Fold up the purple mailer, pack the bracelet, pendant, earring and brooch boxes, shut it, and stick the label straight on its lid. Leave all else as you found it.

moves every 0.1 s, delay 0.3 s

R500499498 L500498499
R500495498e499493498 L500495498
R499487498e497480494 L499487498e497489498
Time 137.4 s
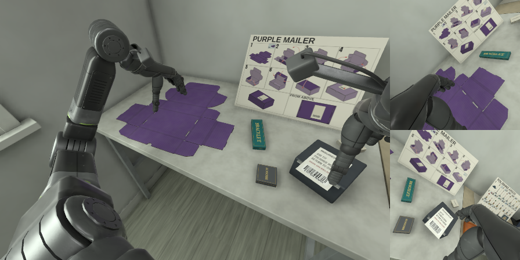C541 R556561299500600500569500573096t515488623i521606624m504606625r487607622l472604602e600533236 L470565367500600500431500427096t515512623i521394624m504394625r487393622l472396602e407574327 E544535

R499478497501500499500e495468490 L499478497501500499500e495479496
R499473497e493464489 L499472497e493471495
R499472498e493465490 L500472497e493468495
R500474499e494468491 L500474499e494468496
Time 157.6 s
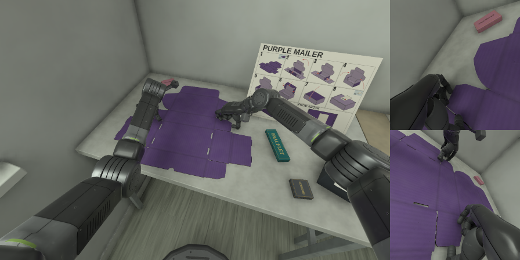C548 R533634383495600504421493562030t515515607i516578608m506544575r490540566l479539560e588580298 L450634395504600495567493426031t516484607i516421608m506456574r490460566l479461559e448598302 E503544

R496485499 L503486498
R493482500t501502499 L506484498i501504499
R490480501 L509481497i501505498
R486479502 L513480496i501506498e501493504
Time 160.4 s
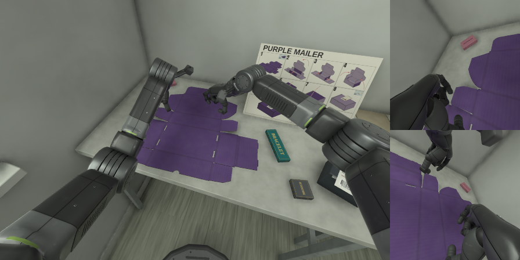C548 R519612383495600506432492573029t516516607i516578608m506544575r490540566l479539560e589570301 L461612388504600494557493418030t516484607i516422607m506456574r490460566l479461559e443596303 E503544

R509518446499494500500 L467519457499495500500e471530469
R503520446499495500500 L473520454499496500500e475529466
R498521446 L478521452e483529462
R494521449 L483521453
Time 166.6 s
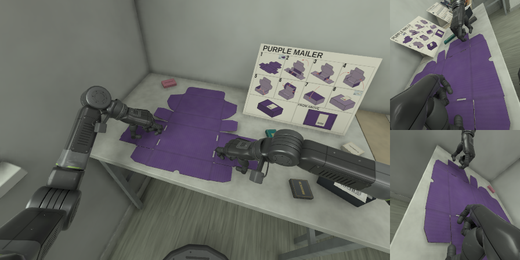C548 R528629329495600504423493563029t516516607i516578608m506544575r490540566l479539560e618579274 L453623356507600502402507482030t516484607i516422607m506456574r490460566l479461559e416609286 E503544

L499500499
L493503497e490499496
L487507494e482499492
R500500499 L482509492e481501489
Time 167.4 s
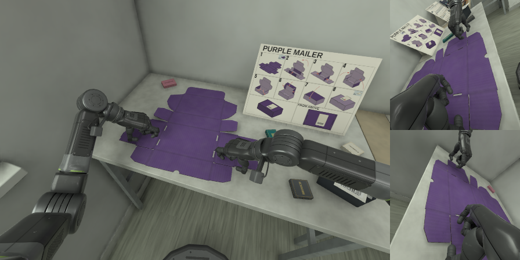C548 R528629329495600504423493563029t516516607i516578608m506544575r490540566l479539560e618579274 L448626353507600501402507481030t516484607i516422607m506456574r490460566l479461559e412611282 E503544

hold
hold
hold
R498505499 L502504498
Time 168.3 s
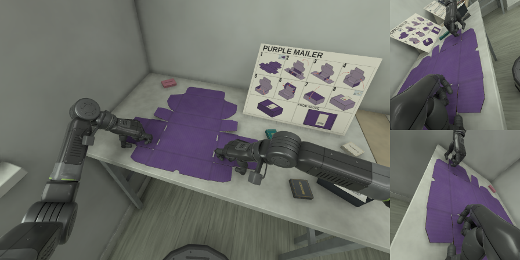C548 R527632329495600504423493563029t516516607i516578608m506544575r490540566l479539560e617580274 L443632351507600501402507482030t516484607i516422607m506456574r490460566l479461559e410613278 E503544

R499505499 L501505498
R499504499 L500505499
R500505499 L500505499t501500500
R500505500
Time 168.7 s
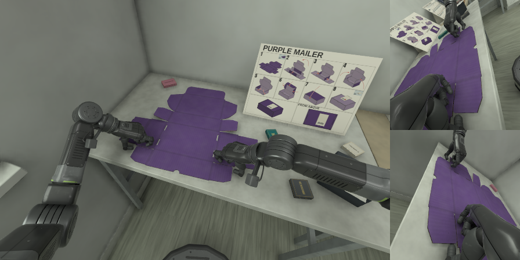C548 R527634329495600504423493563029t516516607i516578608m506544575r490540566l479539560e616581275 L444634351507600502402507482030t516484607i516422607m506456574r490460566l479461559e410613277 E503544

Rt501499501
Ri500499500
Rt502499501 Lt502501500
R499504500t502499500 L502504499
R498504500 L503503499
R496503501 L505502499t503501501
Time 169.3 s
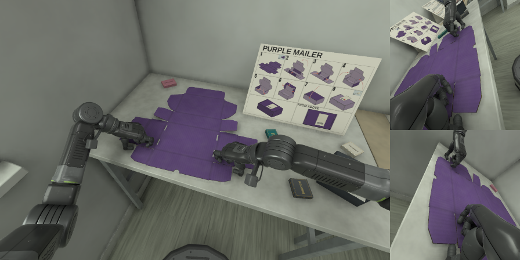C548 R527635330495600504423493563029t515516607i516578608m506544575r490540566l479539560e616581275 L443634351506600502402506482029t515483607i516422607m506456574r490460566l479461559e410613278 E503544

R495502501 L505501498
R496502500 L504500498
Lt502501500
R498501500 L502500499
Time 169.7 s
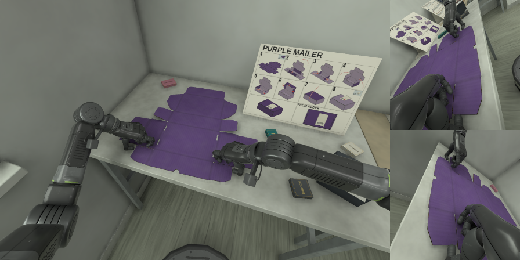C548 R526634330495600504423494563030t516516607i516577608m506544575r490540566l479539560e615581276 L444634351506600502402506482030t516484607i516422607m506456574r490460566l479461559e410613278 E503544

R498499500 L502498499
R497496500t502501500 L502495499
R497493499 L502492499t502499499
R497489499 L503489498t502498499
R496486499t502502499 L504487497t502497499
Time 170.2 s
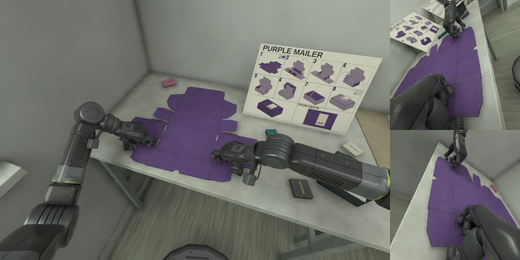C548 R525634330495600504423494563031t516515608i516577608m506544575r490540566l479539560e615581276 L445634350506600501402506482032t516486608i516422607m506456574r490460566l479461559e410613277 E503544

R494484500t502503498 L506484497
R491481501 L509482497
R487479502 L513480496t502496498e497494505
R483479503t502504498 L517480495e495493505
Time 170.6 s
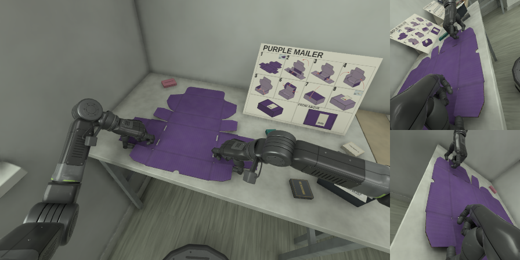C548 R525630330495600504423494563031t516514608i516577608m506544575r490540566l479539560e615579277 L445629350506600502402507482032t516486608i516422607m506456574r490460566l479461559e410612279 E503544

R479482504t502504498 L520483495
R477485505 L523486494
R475491506500501501500 L525491494499499499500t501497499
R475497507500503501500t502501499 L525497495499497499500
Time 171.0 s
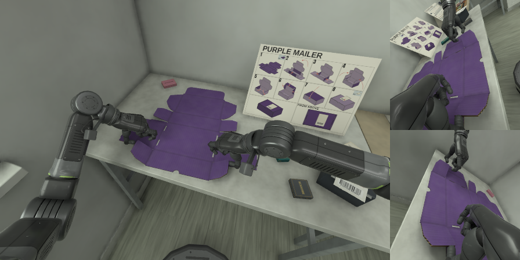C548 R520621332495600504423494563029t516516607i516577608m506544575r490540566l479539560e612578282 L451621349506600502402506482029t517484607i516422607m506456574r490460566l479461559e409610282 E503544

R477506507500506500500 L524505496500494499500t500500499
R482515507500510500500t501498500 L520515498500490499500t499501500
R485522508500514500500t500496501 L518522499500487499500t498503501
R485519509501515500500t499496501 L517520499500485499500t498503501
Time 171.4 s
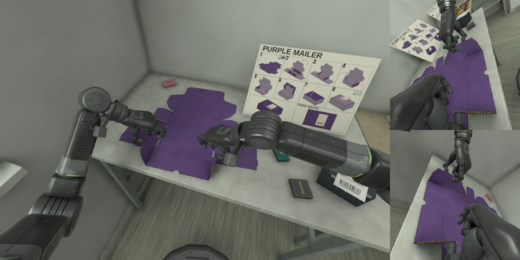C548 R510617334494600504425493566025t518521605i516577608m506544575r490540566l479539560e604579290 L460617347506600502403507478026t519480605i516422607m506456574r490460566l479461559e413611283 E503544

R485516506503516501500 L516515498501484498500t498503501
R488517504505517502500t499498500e483520499 L514516498503483496500
R492516503506516503500t499498500e487520496 L510516498504484495500
R496513502506512503500 L505513499504488495500t500501500
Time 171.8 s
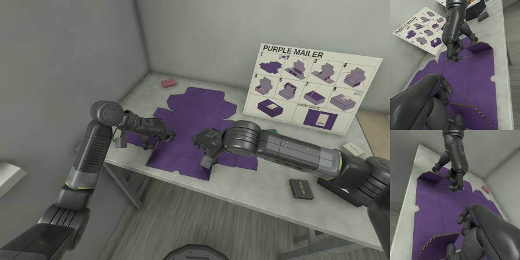C548 R504626337495600506440493580029t517516607i516577608m506544575r490540566l479539560e596587290 L467625346507600503409508458029t516483607i516422607m506456574r490460566l479461559e417617275 E503544

R500503500503505502500t499499500 L500503500502495497500
R504490498497496499500 L496489501499504502500
R509479496495490497500 L491479501497510506500
R513474495495488497500 L486475501497512506500t501500500
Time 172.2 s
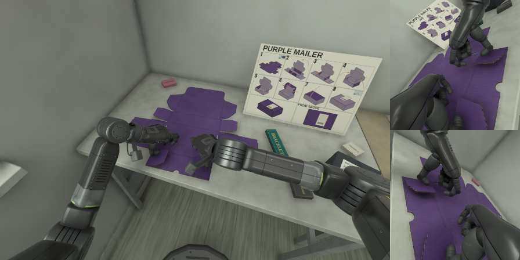C548 R502631338493599513455485588030t516515607i516577608m506544575r490540566l479539560e593593289 L470630346512599509418515444030t515484607i516422607m506456574r490460566l479461559e420622268 E503544

R515472493497489498500 L484473501498511503500e492483522
R516468493499490499500t500501500 L484468501499510501500
R515467493500492500500 L485467501499508500500
R513471494499493500500 L487471501500507500500
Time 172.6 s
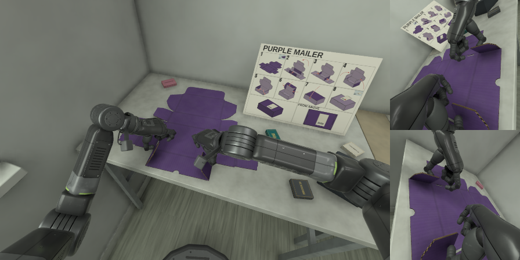C548 R506621336496600506442493581030t516515607i516577608m506544575r490540566l479539560e598584290 L465621347507600504410507457030t516485607i516422607m506456574r490460566l479461559e416616277 E503544

R509480496499495500500 L491480501500505500500e489486511
L496490500
hold
R500499499
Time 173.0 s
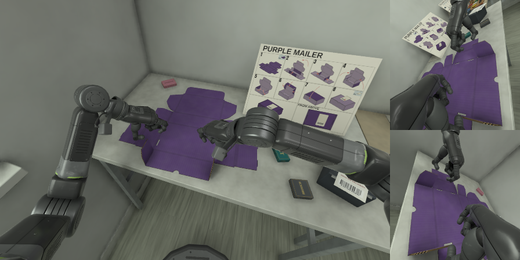C548 R512610334495600505434493575029t516516607i516577608m506544575r490540566l479539560e604577290 L459610348507600503406507466030t516485607i516422607m506456574r490460566l479461559e412609284 E503544

hold
hold
hold
hold
R501500500
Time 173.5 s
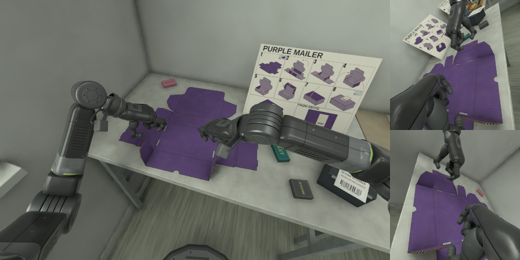C548 R512610334495600505434493574029t516516607i516577608m506544575r490540566l479539560e605577289 L459609347507600502406507466030t516485607i516422607m506456574r490460566l479461559e411609284 E503544

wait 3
Rt501500501i500502502
Rt502496508i500507510m499501511
Rt502487515i502517516m498514534
Rt498478514i505523513m499544547
Rt498478507i507517505m501557535
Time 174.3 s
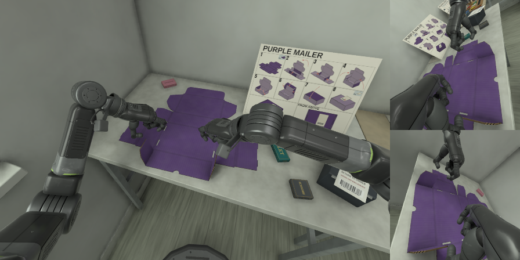C548 R512610334495600505434493574032t517515610i516581612m506543578r490540566l479539560e605577289 L459609347507600502406507466030t516485607i516422607m506456574r490460566l479461559e411609284 E503544

Rt499487501i506507500m502544514
Rt500495499i503503499m501523501
Rt500497499
hold
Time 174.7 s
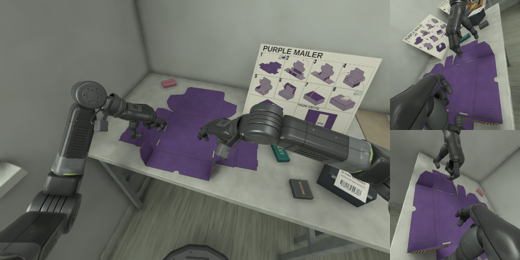C548 R512610334495600505434493574096t516490624i523604625m506598626r490540566l479539560e605577289 L459609347507600502406507466030t516485607i516422607m506456574r490460566l479461559e411609284 E503544

hold
R500497497501497499500t499511502i500490502m500495500
R500496495502493498500t500517502i500485502m500489500
R501494493502489497500t500516501i500485501m500488500
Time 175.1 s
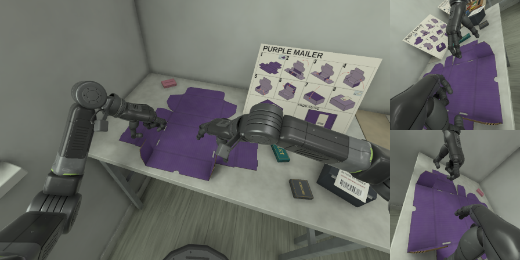C548 R512610334495600505434493574096t515488623i524606624m506606625r490540566l479539560e605577289 L459609347507600502406507466030t516485607i516422607m506456574r490460566l479461559e411609284 E503544

R501493491502486496500t500511500i500489500m500488500
R501492490503484496500t500510500i500490500m500488500e505488501
R500492489504482496500t500513500i500489500m500488500e504487501
R500492489503482496500t500512500i500489500m500488500
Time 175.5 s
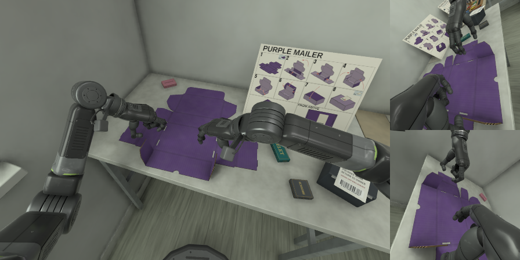C548 R512608332498600507423494564069t515506625i523588626m506593625r490540566l479539560e606574289 L459609347507600502406507466030t516485607i516422607m506456574r490460566l479461559e411609284 E503544

R501493489503483496500t500510500i500488500m500488500
R501500491503485496500t500509500i500492500m500488500
R500508493502488497500t500503500i500494500m500495500
R500516495501492498500t500504500i500496500m500495500
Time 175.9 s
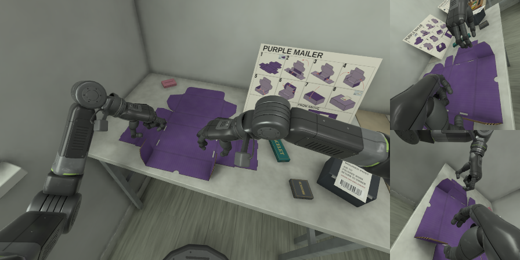C548 R513605328502599512409497542040t515520625i523574626m506577625r490540566l479539560e608570290 L459609347507600502406507466030t516485607i516422607m506456574r490460566l479461559e411609284 E503544

R500520496501495499500t500505499i500495499m500497499r500500499l500500499
R501521498t500502500i500499500m500498500r500501500l501500500
R501522498m501499500
R500522499t500499500
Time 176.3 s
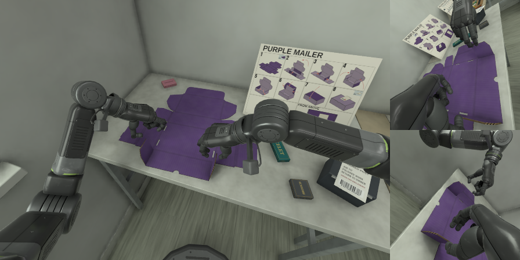C548 R513611326503599515405499530026t515526625i523567626m506568625r490540566l479539560e608572289 L459609347507600502406507466030t516485607i516422607m506456574r490460566l479461559e411609284 E503544

R500522499m500499500
R500521499
R500519499
R500511499
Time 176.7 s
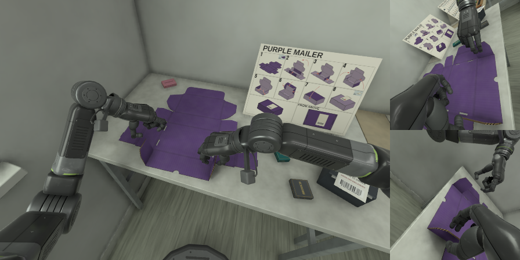C548 R513621326503599515404499530026t515526624i523567626m507568625r490541566l479539560e608577287 L459609347507600502406507466030t516485607i516422607m506456574r490460566l479461559e411609284 E503544

R500504499
hold
hold
hold
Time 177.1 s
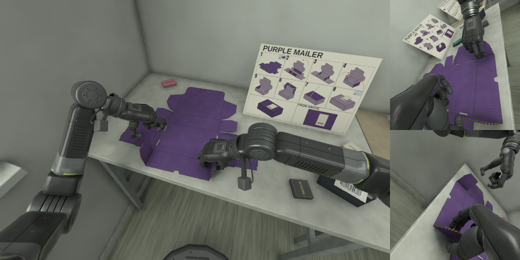C548 R513626326503599515404499530026t515526624i523567626m506567625r490541566l479539560e607579286 L459609347507600502406507466030t516485607i516422607m506456574r490460566l479461559e411609284 E503544

Rt500505500i500494500m500495500
hold
Rt500505500i500493499m500495500
Rt500504500i500493499m500495500
Rt500504500i500494500m500495500
Rt500504500i500496500m500495500
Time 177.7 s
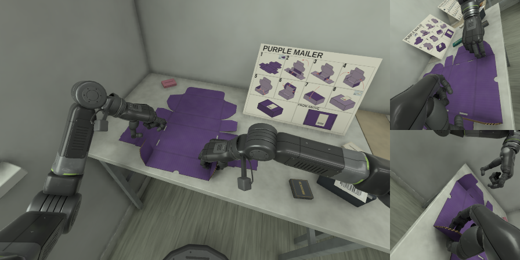C548 R513626326503599515405499530017t515531624i524562626m506563625r490541566l479539560e607579286 L459609347507600502406507466030t516485607i516422607m506456574r490460566l479461559e411609284 E503544

Rt500504500i500495500m500495500
Rt500505500i500495500m500495500
Rt500505500m500495500
Rt500506498i499497499m500498499
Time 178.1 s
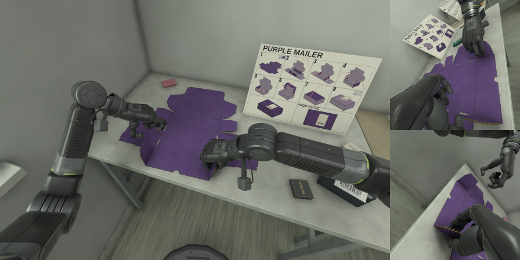C548 R513626326503599515405499530005t515535624i524555625m506557625r490541566l479539560e607579286 L459609347507600502406507466030t516485607i516422607m506456574r490460566l479461559e411609284 E503544

Rt502519492i497491495m499493495r500500497l500500498
Rt504530484i496485492m499487491
R504499500500498500500t504533483i496484492m499486492r500500497l500500497
R512498502500495500500i496484492r500500497
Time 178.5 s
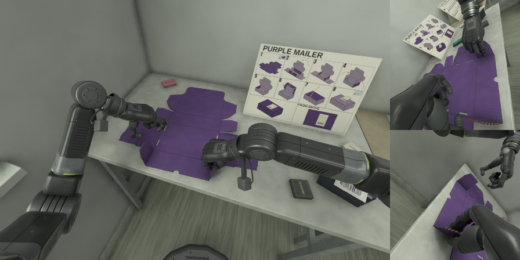C548 R513626326503599515405499530000t515538625i524552626m506553625r490541566l479539560e607579286 L459609347507600502406507466030t516485607i516422607m506456574r490460566l479461559e411609284 E503544

R519499504500492500500l501500497
R523499506500490500500i494485493r500500497
R523499506500490500500t504533483l500500498
R521498506500490500500r500500497l500500498
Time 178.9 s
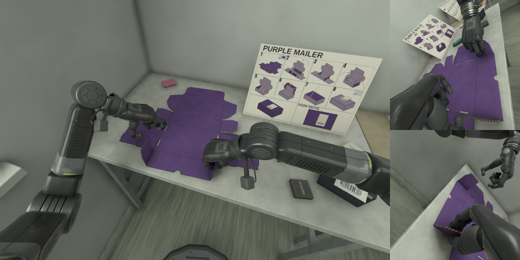C548 R516626327503599515403499525000t516539624i524551625m507551624r490541563l479539556e610577284 L459609347507600502406507466030t516485607i516422607m506456574r490460566l479461559e411609284 E503544

R515498505500493500500
R507499502500496500500m499489493r500501497l500501498
hold
hold
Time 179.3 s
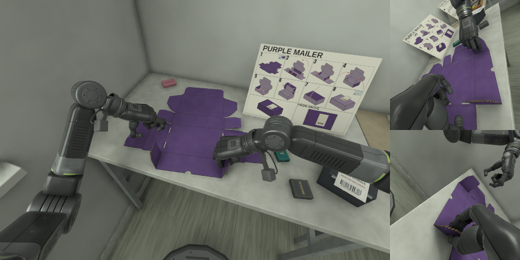C548 R525626329501599516401499511000t517538624i526551625m506551624r490541560l479539554e614575281 L459609347507600502406507466030t516485607i516422607m506456574r490460566l479461559e411609284 E503544

R500499499i493484492m502490494r499501498l500501499
hold
Rt501518493i496492497m502494497r500500499
Rt499500500i499500500m499499500r501499501l500499501
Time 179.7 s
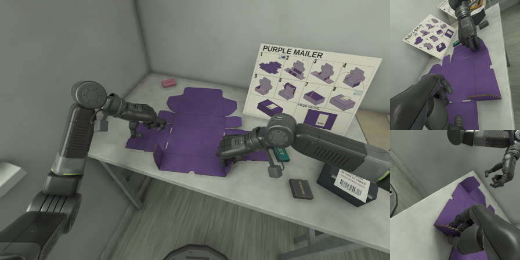C548 R526626330500599516400499509000t517538624i526551625m502550623r490542558l479540552e614575280 L459609347507600502406507466030t516485607i516422607m506456574r490460566l479461559e411609284 E503544

Rt500499500i500501500m498501500
Rt500499500i501501500m499501500
Rt500499500i501502500m499502500
Rt500498500i500503500m499503500r500500501
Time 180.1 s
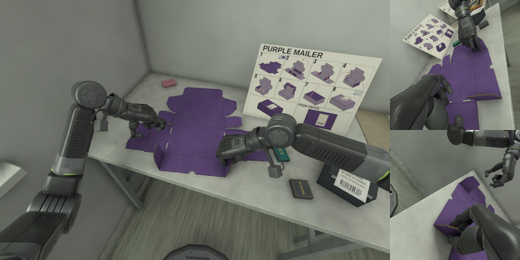C548 R526626330500599516400499509000t516537625i525552625m503551624r490542557l478541552e614575280 L459609347507600502406507466030t516485607i516422607m506456574r490460566l479461559e411609284 E503544

Rt499492499i500512500m500511501r500499504l501499502
Rt499490499i500513500m501513501r499499504l501499505
Rt499493500i498510500m502510501
Rm502505501r500500502l500500503
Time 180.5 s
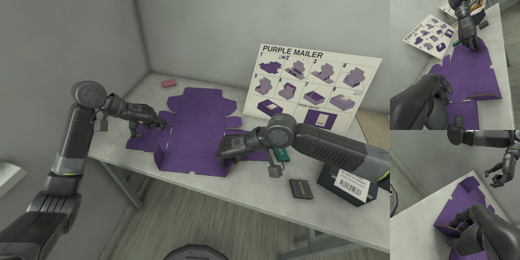C548 R526626330500599516400499509009t516533624i526557625m502556624r491542559l478540553e614575280 L459609347507600502406507466030t516485607i516422607m506456574r490460566l479461559e411609284 E503544

Rm503502500r500500502l500500503
Rr500500502l500500502
Rr500500502l500500502
Rr500500502
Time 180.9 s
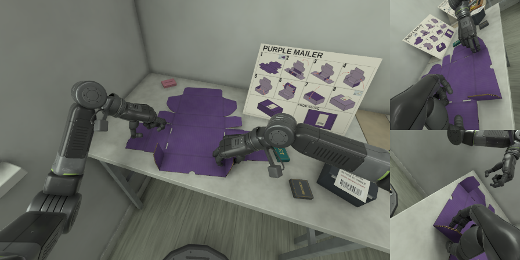C548 R526626330500599515400499509026t515526624i524567625m505566625r490541563l479539558e614575280 L459609347507600502406507466030t516485607i516422607m506456574r490460566l479461559e411609284 E503544

hold
Rr500499501
R500494499
R500485499e501491503
R500476499
R500471499
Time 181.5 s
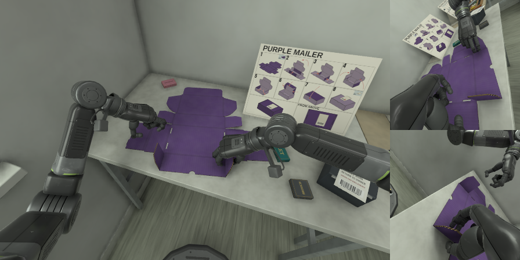C548 R526625330500599515400499509026t515526624i524567625m506567625r490540566l478539560e614574280 L459609347507600502406507466030t516485607i516422607m506456574r490460566l479461559e411609284 E503544

R500469499
R500468499
R500469499
R500473499
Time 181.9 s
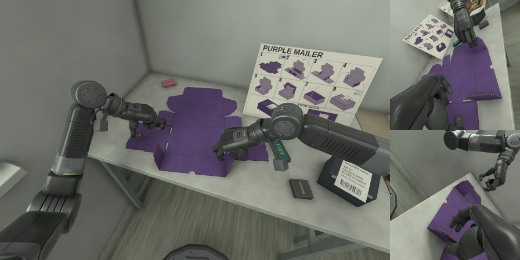C548 R526615330500599516400499509026t515526624i524567625m506567625r490540566l478539560e615569282 L459609347507600502406507466030t516485607i516422607m506456574r490460566l479461559e411609284 E503544

R500481500
R499490499
hold
R500499499
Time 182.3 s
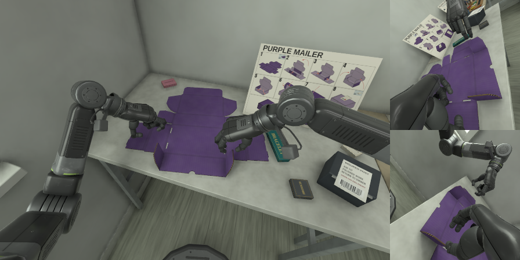C548 R526604330500599516400499509026t515526624i524567625m506567625r490540566l478539560e615565283 L459609347507600502406507466030t516485607i516422607m506456574r490460566l479461559e411609284 E503544

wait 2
Rt499497501i499506502m500497498
Rt499485502i497518503m499484486
Rt500472501i494529500m499479470
Rt501470498i495529497m500483460
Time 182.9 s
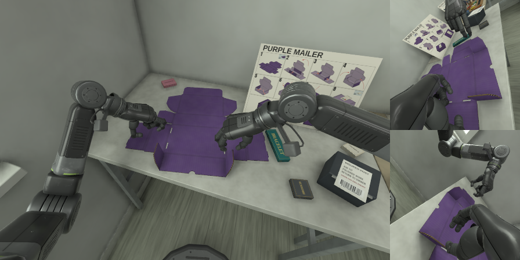C548 R526603330500599515400499509027t515525625i524569626m506566624r490540566l478539560e615565283 L459609347507600502406507466030t516485607i516422607m506456574r490460566l479461559e411609284 E503544

Rt501478496i494519495m501493467
Ri496509497m501498485
Rm501500494
Rm500501497
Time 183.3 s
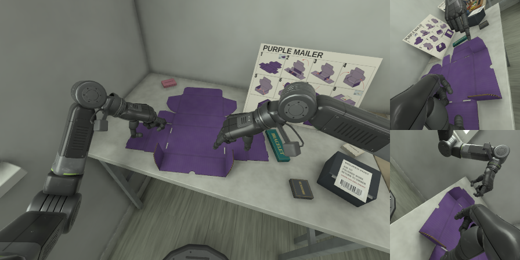C548 R526603330500599515400499509065t515493624i517603625m506543581r490540566l478539560e615565283 L459609347507600502406507466030t516485607i516422607m506456574r490460566l479461559e411609284 E503544

hold
Rm500500499
R500499501500501500500t500510502i500490502 L500499501
R503500507499504500500t500515502i500484502 L500499507
R507502515498507501500t500515498i500484497 L501498515
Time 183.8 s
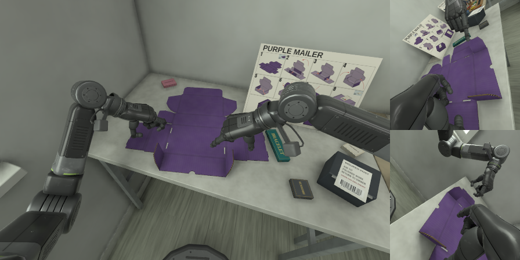C548 R526603330500599515400499509071t515488623i515606623m506544574r490540566l478539560e615565283 L459609347507600502406507466030t516485607i516422607m506456574r490460566l479461559e411609284 E503544

R511504524497510503500t500512492i500488490 L502497523
R514505530496513504500t500511486i501489483e499500501 L502498529500501500500
R516505534496516504500t500509485i500495490 L502500535
R517505537496516504500t500504491i500497493 L501502538
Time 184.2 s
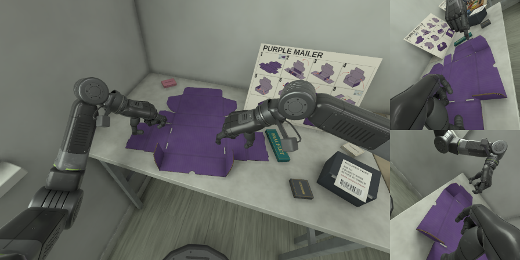C548 R528605336500599513402498518043t516507621i515585621m506544574r490540566l478539560e615566283 L459609353507600502406507466030t516485607i516422607m506456574r490460566l479461559e413606288 E503544

R518508540496516504500t500502498i500499500 L499506540
R519511543496515503500t500500499i500500499 L497510539
R518513544497512502500t500502500i500498500 L495514538
R518516545499508502500t500506499i501495498m500500497r500500498l501500498 L494516537
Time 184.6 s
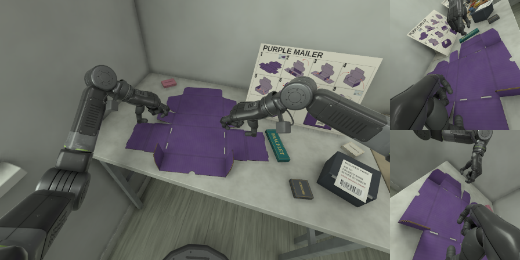C548 R535608351496600506409494540031t516515608i516578609m506544574r490540566l478539560e613567285 L460610369507600501406507467030t516485607i516422607m506456574r490460566l479461559e418598297 E503544

R518519543500504501500t500501500i500501500m499500500r500500501l501500500 L494515534
R517520540t500499499i500501499m500500501r500500501e475505519 L495514529
R513518534l500500501 L497513521
R509517526i500500499 L499514513
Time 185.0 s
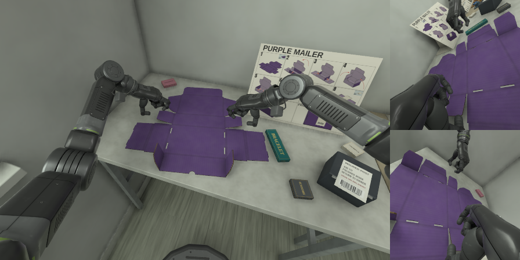C548 R543615370494600503415493552026t516519608i516576608m506544573r490540565l479539559e606570290 L458617385507600501406507467030t516485607i516422607m506456574r490460566l479461559e423589305 E503544

R504518516 L500515507
R500518509 L502515504
R498517505 L503514502
R498515503 L502511501
